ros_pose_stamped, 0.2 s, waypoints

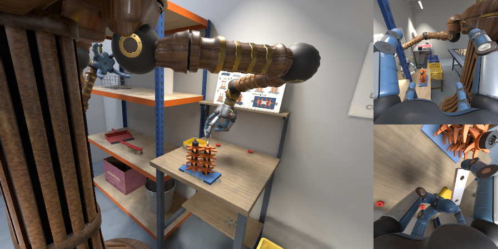R 632 -200 175, -14 20 -97, 13 97 18, 53, tips 0 21 150, 92 -2 179, -3 93 179, 28 0 107. L 300 303 550, -6 -100 4, -74 7 67, 195, tips 0 110 179, 110 0 179, 0 -110 179, -110 0 179. Base. Camera -200 -653 495, 74 61 -28, 65 -76 4
right_pose: {position: {x: 0.6325, y: -0.2005, z: 0.1748}, orientation: {x: -0.058, y: -0.991, z: -0.096, w: 0.078}}
right_gripper: {position: 0.0531}
right_thumb: {thumb_x: 0.0000, thumb_y: 0.0207, thumb_z: 0.1505}
right_index: {index_x: 0.0925, index_y: -0.0016, index_z: 0.1791}
right_middle: {middle_x: -0.0025, middle_y: 0.0934, middle_z: 0.1790}
right_ring: {ring_x: 0.0276, ring_y: 0.0004, ring_z: 0.1072}
left_pose: {position: {x: 0.2999, y: 0.3034, z: 0.5498}, orientation: {x: 0.624, y: -0.296, z: 0.273, w: 0.669}}
left_gripper: {position: 0.1954}
left_thumb: {thumb_x: 0.0000, thumb_y: 0.1097, thumb_z: 0.1788}
left_index: {index_x: 0.1098, index_y: 0.0000, index_z: 0.1788}
left_middle: {middle_x: 0.0000, middle_y: -0.1097, middle_z: 0.1789}
left_ring: {ring_x: -0.1098, ring_y: 0.0000, ring_z: 0.1788}
base: {forward: 0.0000, left: 0.0000, turn_left: 0.000}

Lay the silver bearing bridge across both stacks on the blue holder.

right_pose: {position: {x: 0.6104, y: -0.2017, z: 0.1893}, orientation: {x: 0.057, y: -0.990, z: -0.086, w: 0.091}}
right_gripper: {position: 0.0381}
right_thumb: {thumb_x: 0.0000, thumb_y: 0.0253, thumb_z: 0.1440}
right_index: {index_x: 0.0810, index_y: 0.0066, index_z: 0.1805}
right_middle: {middle_x: 0.0057, middle_y: 0.0820, middle_z: 0.1806}
right_ring: {ring_x: 0.0263, ring_y: 0.0000, ring_z: 0.1132}
left_pose: {position: {x: 0.2998, y: 0.3033, z: 0.5498}, orientation: {x: 0.624, y: -0.297, z: 0.273, w: 0.669}}
base: {forward: -0.0002, left: 0.0001, turn_left: 0.000}
